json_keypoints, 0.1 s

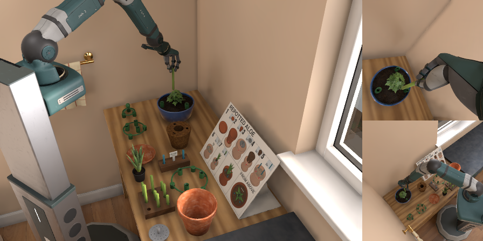R 695 -65 310, 1 -2 -100, 99 -10 1, 3, tips 16 36 125, 21 53 125, 4 56 126. Base. Camera -568 -1023 1164, 65 47 -60, 57 -82 -3
{"arm": {"points": [694.3, -63.2, 430.5, 683.5, -64.3, 310.4, 706.7, -66.6, 310.6], "thumb": [15.7, 36.4, 124.5], "index": [21.1, 52.8, 125.1], "middle": [3.8, 56.5, 125.7]}, "base": [0.0, 0.0, 0.000]}

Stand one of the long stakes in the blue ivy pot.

{"arm": {"points": [743.0, -37.5, 431.3, 734.9, -39.3, 311.2, 754.9, -40.4, 311.5], "thumb": [15.2, 40.1, 123.5], "index": [21.2, 53.1, 125.4], "middle": [4.1, 52.9, 124.3]}}
